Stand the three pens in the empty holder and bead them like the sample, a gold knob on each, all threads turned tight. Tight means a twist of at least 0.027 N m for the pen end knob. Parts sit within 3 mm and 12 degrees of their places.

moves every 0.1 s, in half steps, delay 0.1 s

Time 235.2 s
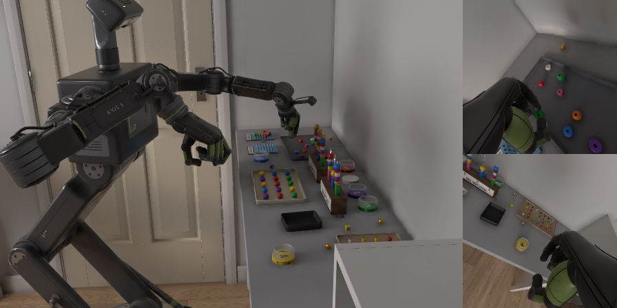C519 R483604523501600500600499490013t517527606i518567607m507544574r490540566l479539560e400581482 L554648713500600500466500406005t518468607i518440608m507456571r490460564l479461558e478597728

L513432419500518500500e534484474
L514436413500520500500
L515434411500518502500
L512436412500518502500
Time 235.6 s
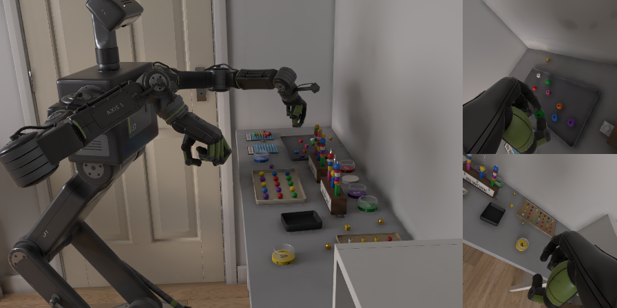C519 R483604523501600500600499490013t517527606i518567607m507544574r490540566l479539560e400581482 L557633695499600500454499411005t518468607i518440608m507456571r490460564l479461558e485593722

L512436412498518500500
L514440413498518500500
L515444409498520501500e540464448
L514456405500520502500e539448446
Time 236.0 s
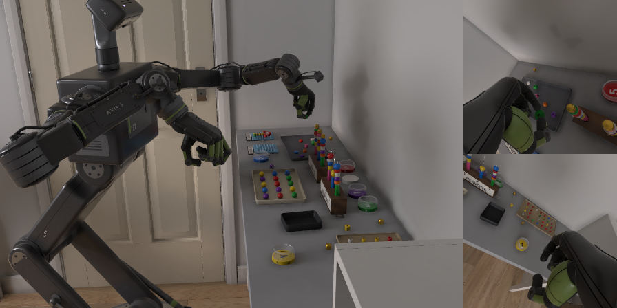C519 R483604523501600500600499490013t517527606i518567607m507544574r490540566l479539560e400581482 L560619675499600499442498419005t518468607i518440608m507456571r490460564l479461558e494591711

L514470406500518502500e535448445
L515482401498518501500e531460438
Re498496500 L516494399498518500500e530480431
L517504395498518500500e528494423
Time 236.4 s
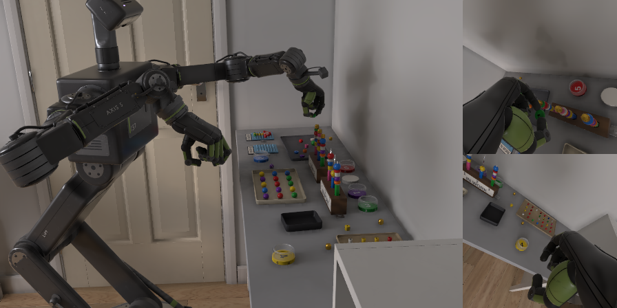C519 R483604523501600500600499490013t517527606i518567607m507544574r490540566l479539560e400581482 L564614653497600499431497428005t518468607i518440608m507456571r490460564l479461558e502580699

L516510397500518500500e522502423
L516514397500518500500e519504418
L515518401498518500500e514506421
L513520408498518500500e509506426
